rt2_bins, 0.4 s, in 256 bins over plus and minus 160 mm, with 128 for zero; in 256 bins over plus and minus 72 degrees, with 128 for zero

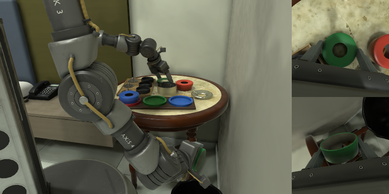R 439 -201 49, 74 47 -48, -47 -14 -87, 78. L 587 290 169, 48 12 -87, 23 -97 0, 85. Base. Camera 56 -697 532, 36 85 -38, 91 -40 -4

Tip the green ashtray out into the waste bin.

0 128 129 128 182 173 101 96 128 128 120 128 128 128 33 128 128 128
